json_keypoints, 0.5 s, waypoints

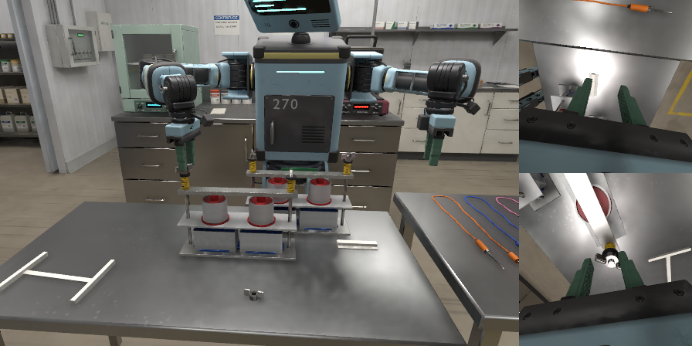R 500 -325 272, -1 0 -100, 98 -21 -1, 40. L 504 340 306, 0 0 -100, 99 -11 0, 42. Base. Camera 1397 -46 587, -93 -7 -35, -8 100 0
{"right": {"points": [500.9, -325.7, 392.4, 470.9, -319.1, 272.5, 529.6, -331.4, 272.2]}, "left": {"points": [504.1, 339.8, 425.9, 534.4, 336.5, 305.8, 473.2, 343.4, 306.0]}, "base": [0.0, 0.0, 0.000]}

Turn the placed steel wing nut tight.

{"right": {"points": [507.3, -332.9, 390.4, 485.3, -328.3, 270.4, 528.5, -337.3, 270.3]}, "left": {"points": [502.6, 339.8, 425.9, 533.4, 336.6, 305.9, 472.3, 343.6, 305.8]}, "base": [0.1, -0.2, 0.000]}
